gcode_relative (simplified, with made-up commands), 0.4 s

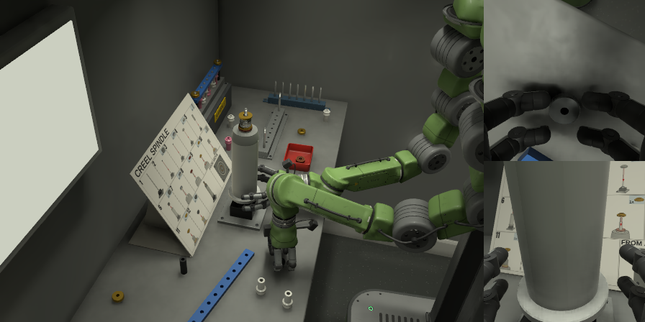R 603 -16 860, 98 18 -8, 18 -98 0, 111, tips 18 -64 146, 18 63 147, -18 65 147, -18 -70 146. L 474 171 779, 0 0 -100, -31 95 0, 26, tips 19 22 130, 18 -20 129, -18 -20 129, -18 20 130. Base. Camera 415 1080 1812, 14 -78 -61, -98 -19 1

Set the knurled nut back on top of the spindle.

T1 G91 G1 X-25.4 Y-4.5 Z0.2 A0.0 B0.0 C0.0 S112.0
T1 M100 (ring) 0.0 3.9 0.0
T2 G91 G1 X0.4 Y-0.3 Z-10.4 A0.0 B0.0 C0.0 S30.0
